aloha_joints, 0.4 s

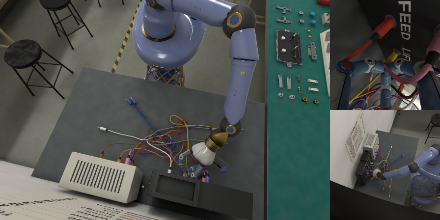R joints -65 74 -43 77 -19 31 125, 643 244 50, 64 -42 -64, 28 -65 71, 0, tips 0 -8 134, 5 3 131, -7 6 134. Torso joints 574. Base. Camera 727 165 809, -39 -7 -92, -22 98 2
[-1.130, 1.297, -0.743, 1.345, -0.326, 0.535, 2.176, 0.00, 0.000, -0.008, 0.134, 0.005, 0.003, 0.131, -0.007, 0.006, 0.134, 0.574, 0.000, 0.000, 0.000]

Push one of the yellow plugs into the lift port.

[-1.222, 1.361, -0.859, 1.453, -0.368, 0.335, 2.264, 0.04, 0.000, 0.007, 0.122, -0.011, -0.006, 0.116, 0.012, -0.007, 0.115, 0.574, 0.000, 0.000, -0.001]
